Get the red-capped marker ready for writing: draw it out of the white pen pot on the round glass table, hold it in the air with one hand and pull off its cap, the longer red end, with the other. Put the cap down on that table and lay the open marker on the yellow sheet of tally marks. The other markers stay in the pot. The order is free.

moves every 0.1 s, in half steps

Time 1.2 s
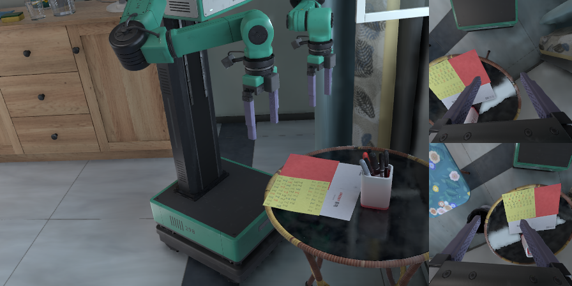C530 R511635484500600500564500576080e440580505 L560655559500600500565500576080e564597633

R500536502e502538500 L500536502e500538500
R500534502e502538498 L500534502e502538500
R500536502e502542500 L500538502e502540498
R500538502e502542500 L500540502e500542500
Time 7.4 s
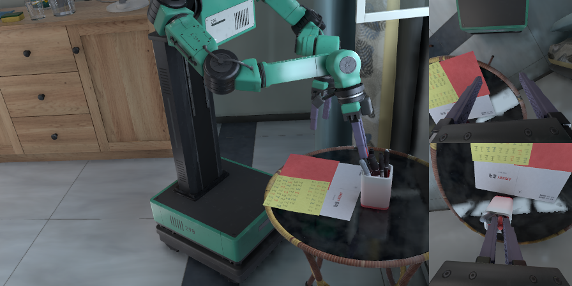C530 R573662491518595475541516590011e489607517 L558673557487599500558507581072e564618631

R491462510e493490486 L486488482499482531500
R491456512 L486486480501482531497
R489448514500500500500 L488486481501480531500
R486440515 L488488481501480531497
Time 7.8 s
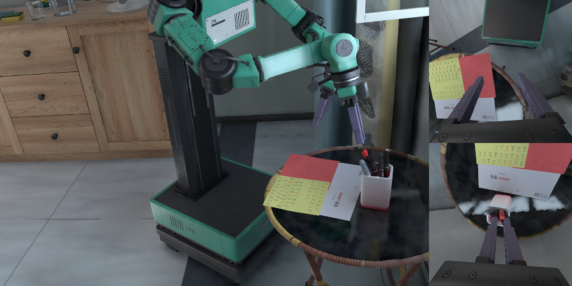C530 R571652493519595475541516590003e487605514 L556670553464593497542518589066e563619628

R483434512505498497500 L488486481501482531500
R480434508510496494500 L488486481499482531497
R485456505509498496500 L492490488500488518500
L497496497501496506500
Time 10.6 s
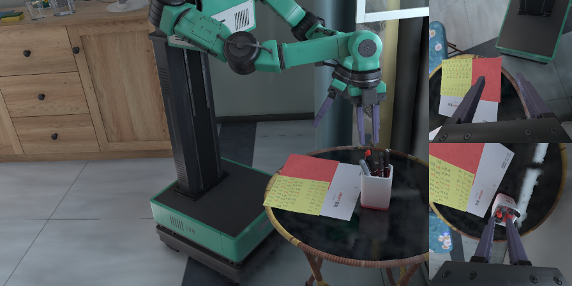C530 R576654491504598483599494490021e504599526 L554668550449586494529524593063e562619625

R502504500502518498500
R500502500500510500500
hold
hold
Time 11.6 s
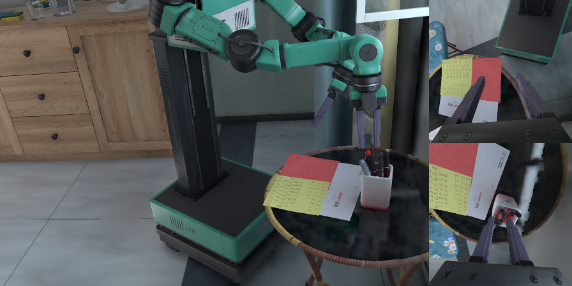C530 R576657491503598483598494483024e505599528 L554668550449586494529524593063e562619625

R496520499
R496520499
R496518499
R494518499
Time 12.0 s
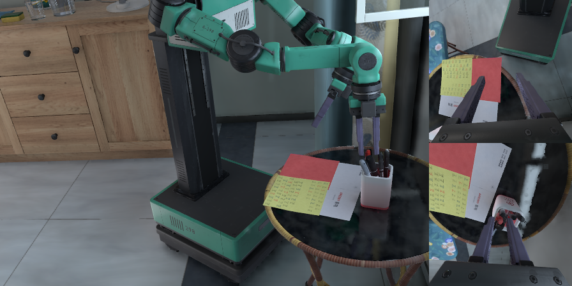C530 R576662490503598483598494483024e505599529 L554668550449586494529524593063e562619625

R496514499
hold
R498500502
hold
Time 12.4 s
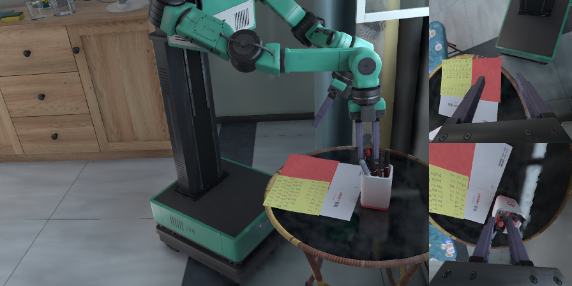C530 R576664490504598483598494483024e506599529 L554668550449586494529524593063e562619625

hold
hold
hold
R497496503
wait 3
R496498501500500500476
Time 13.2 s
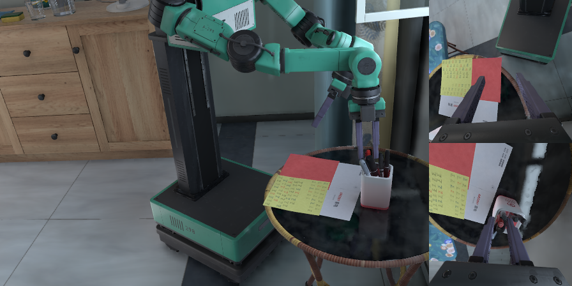C530 R576664490503598483598494483024e505599529 L554668550449586494529524593063e562619625

hold
hold
hold
R497490503 L498496498501498504500
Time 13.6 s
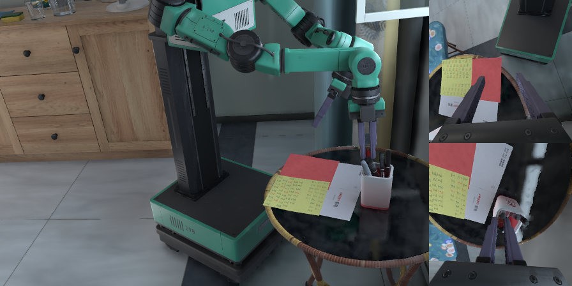C530 R576664490503598483598494483011e505599529 L554668550449586494529524593063e562619625

R497478505 L495494495500494508500
R496466507 L492492490501490515500
R494454509e491498484 L491488486501486523500
R493440511 L490484481500482529500
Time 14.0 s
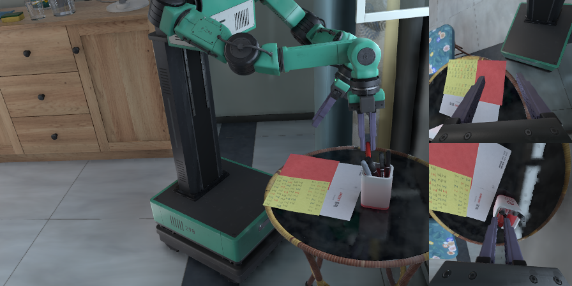C530 R576657491504598483598493483011e503600527 L553667547440579490519526595063e562619623

R493426513 L490484479500482529500
R491414512505498497500 L490484479502482529500
R482404506513498489500 L490484479502482529500
R473404502521498482500 L490484479502482529500
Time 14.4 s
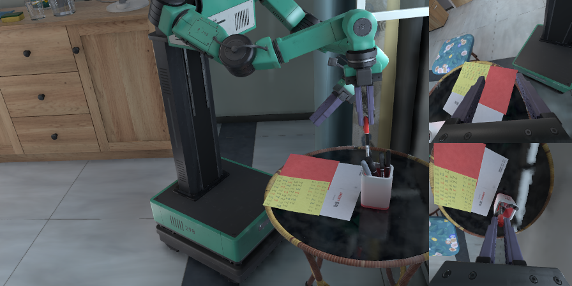C530 R574639493508599487598490484011e500600522 L551663543425564481499527596063e561619620

R463408500523496479500e463504465 L490484479502480529500
R449432507524496475500e445520461 L492484480500480529500
R432470519526496475500e415540460 L492484480500482529500
R417502530526496477500e388548462 L492482480502482529500
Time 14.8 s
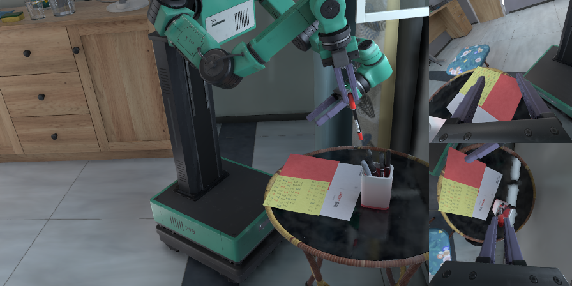C530 R563625495527596504595474483011e486605514 L550660538416546470480524595063e559620617

R409522537523496479500e366542469 L493482478502482529500
R406532542523494481500e351528480 L494484480500482529500
R408536544525494481500e351520497 L494482480500482529500
R410534545523496481500 L494482480502482529500
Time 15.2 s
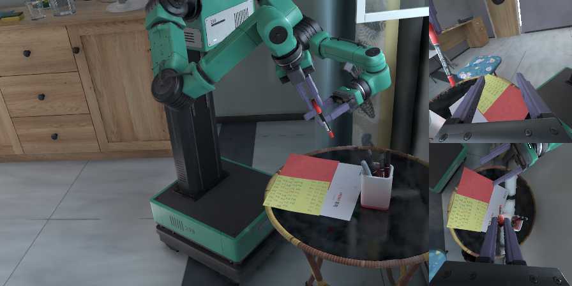C530 R543631503542589520591462481011e455613510 L548657533413527459462517591063e557620615

R414532542521496480500 L496484481502480529500
R428526535518496484500 L496484481502480529500
R450518523513498489500 L498484481502482529500
R473512512507498495500 L500486484500484525500
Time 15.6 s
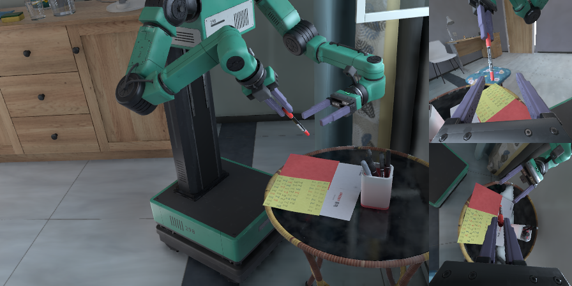C530 R528637510552580531585453478011e433616519 L548653528416508447447505585063e554622615

L499490485500488518500
R498500502 L500494492500492510500
hold
hold
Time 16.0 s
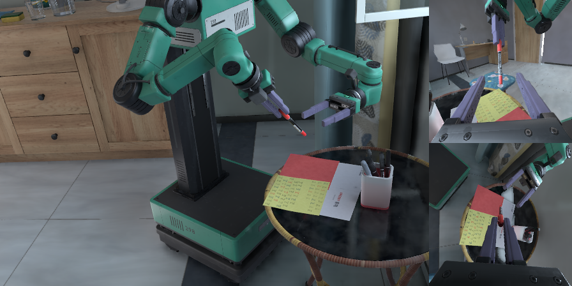C530 R526638511552579533586453478011e432616520 L548652526419500441441500581063e553623615

hold
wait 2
L499496504
R502500502
hold
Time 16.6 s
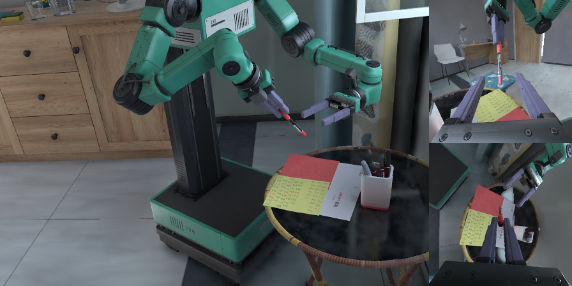C530 R527638511552579533586453478011e432616520 L548652526419501441441500581063e553624615

hold
R500498502500500498500
hold
L496498501500500502470
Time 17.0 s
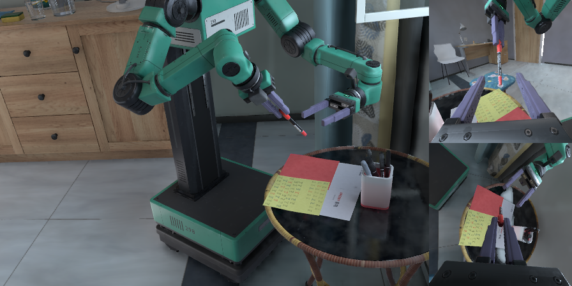C530 R527638511552579533585453478011e432617520 L548652526419501441441500581063e553624615

L491498496500502502500
L484500490500504502464
L472500479498508502500
L464502471497508503500
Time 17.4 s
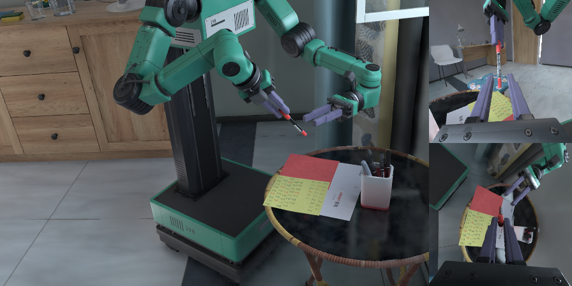C530 R527638511552579533585453478011e432617520 L544652523417499444444500583027e552622611

L465500473497506503500
L470498481
L476498488500502500500
L481498494
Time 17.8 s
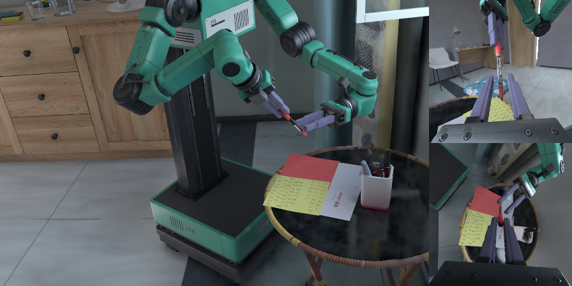C530 R527638511552579533585453478011e432617520 L537652518415496447447500585027e551620605

L491498496
L498498500
hold
L500498502500500500473
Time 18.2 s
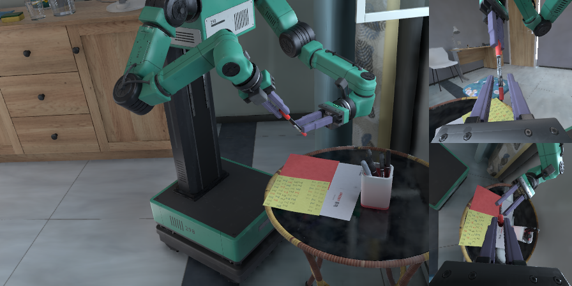C530 R527638511552579533585453478011e432617520 L536652517415497447447500585027e550620604

L499498504
hold
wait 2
L500498502
hold
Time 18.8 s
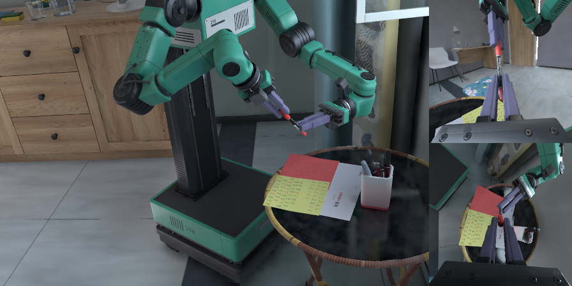C530 R527638511552579533585453478011e432617520 L536652517415497447447500585008e550620604

hold
R496490499
R491484496
R485476493
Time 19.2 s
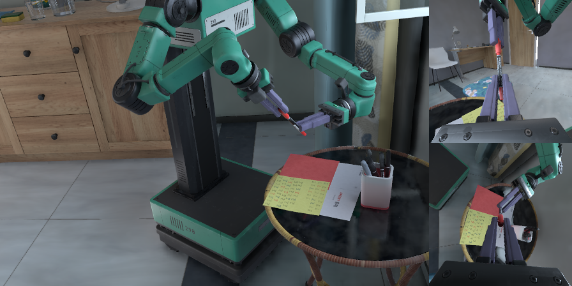C530 R525636510552579533585453478011e432616520 L536652517415496447447500585008e550620604

R481472492
R476464488
R473460482500500502500 L500498502500500498500
R484474470497500505500 L498506498503498495500
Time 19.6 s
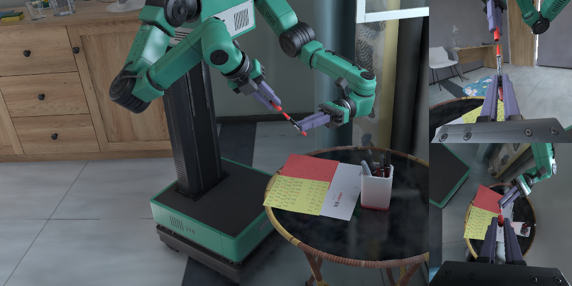C530 R521628506552579533586453478011e430614519 L536653517415498447447500585008e550620604

R500494455494500509500 L497516493509494490500
R519524443491500514500 L495528487517492481500
R535546436488500518500 L494536482520490476500
R540556431488502518500 L496538481522490474500
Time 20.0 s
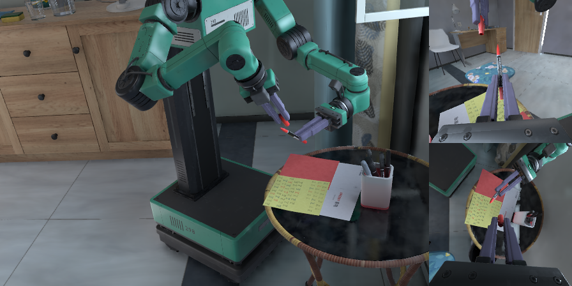C530 R526635493541587528591463481011e437609510 L535660514420517443442497581008e548623608

R543558430486502517500 L496540483522488474500
R542558432486502517500 L494540482522488474500
R542560434485502519500 L496538483520490474500
R539568439483500521500 L498538483520490474500
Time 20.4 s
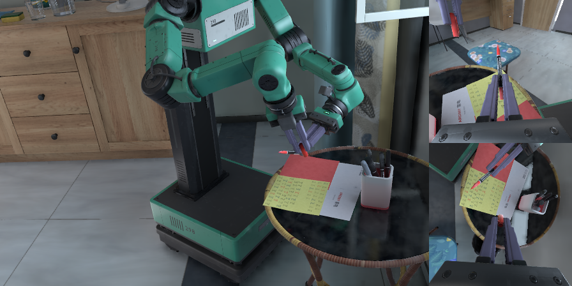C530 R535649477528594520595475483011e454608506 L535669509430542442435496576008e547625611

R533576446481500522500 L498540483522488474500
R524584456481500522500 L497538485522488474500e498496491
R515590469480500524500 L497538485522488474500
R508590481480500524500 L497538485522490474500
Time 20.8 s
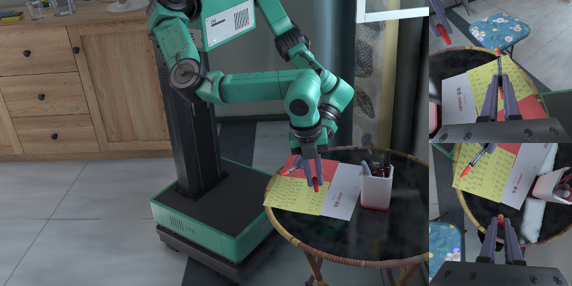C530 R539668468511599508598491485011e471607507 L534678505445564446428497569008e546625609

R500584492482500523500 L497534485520490474500
R498562498486500515500 L498528489518490477500
R498538502491500510500 L499518494512494484500
R499518504 L500508498
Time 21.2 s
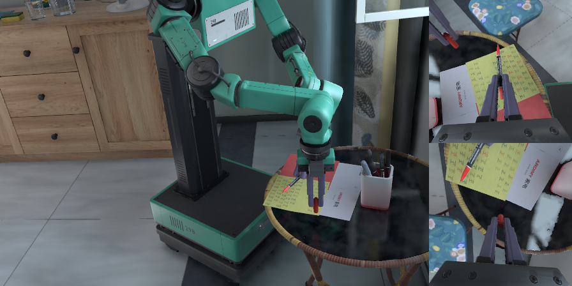C530 R539680467500600501599501485011e480607512 L534683503458577451424500565008e543623604

L500500500500498498500
L500498502
hold
hold
hold
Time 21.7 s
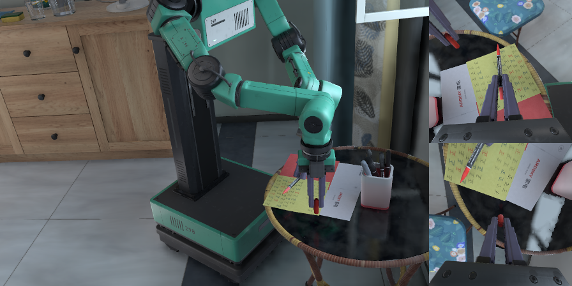C530 R539680467500600501599501486011e481608512 L534684503459577451424500564008e543623604

R500512502 L500512502
R500526502 L500526502
R500530502 L500530502
R500528502 L500528502
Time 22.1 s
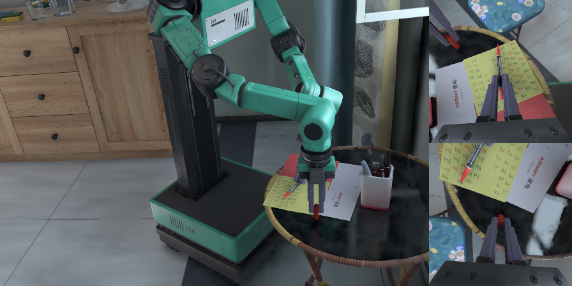C530 R539685467499600501599501486011e484608514 L534688503458577451424500565008e542623602

R498520502 L500522502
R499512504 L500514502
L500506502
hold
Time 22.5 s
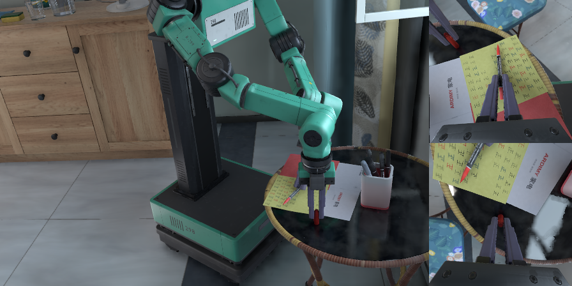C530 R539689467500600500599500486011e486607515 L534692503459577451424500564008e541622601

R497500503
hold
R497500503500500500518 L500498502500500500522
hold
hold
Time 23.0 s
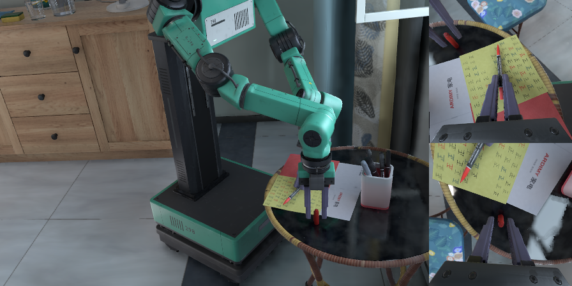C530 R539689467500600500599500486029e486608515 L534692503459577451424500564008e540622600

hold
R500496502
hold
hold
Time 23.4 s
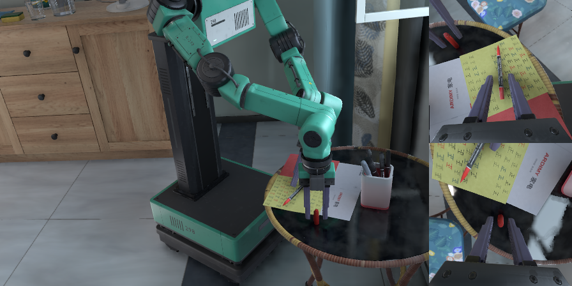C530 R539689467500600501599500486029e486607515 L534692503459577451424500564030e540622601

hold
R499496504 L499496504
R499486504 L501484504
R497472503 L503470505
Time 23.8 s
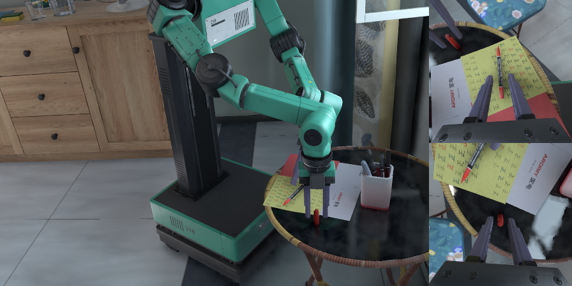C530 R539687467500600501599500486029e485608515 L534690503459577451424500564030e541623601

R498458502 L506458510
R498448502 L509446514
R497438503 L519438525e529506533
R499434504 L525436533
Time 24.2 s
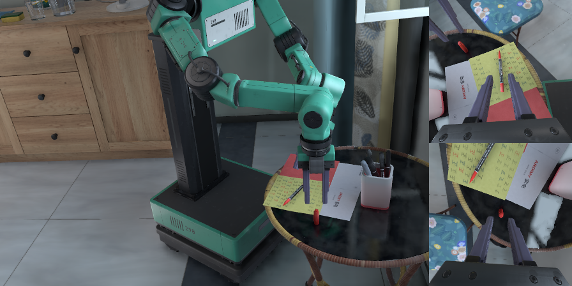C530 R539675467500600500599500486029e479608511 L538678507459577451423500564030e545625608

R500446502 L520448527
R500462502 L512466519
R500480502 L506484510
R500494502 L502494502
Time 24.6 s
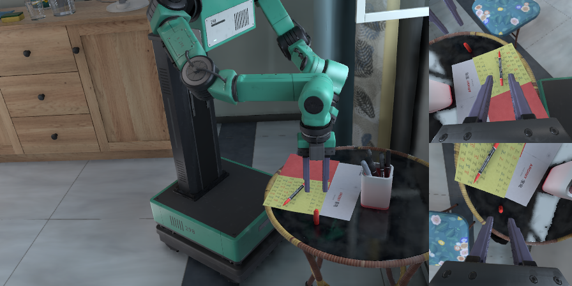C530 R539669467500600500599500486029e478607510 L540672510459577451423500564030e548625613

hold
L500498502
hold
hold
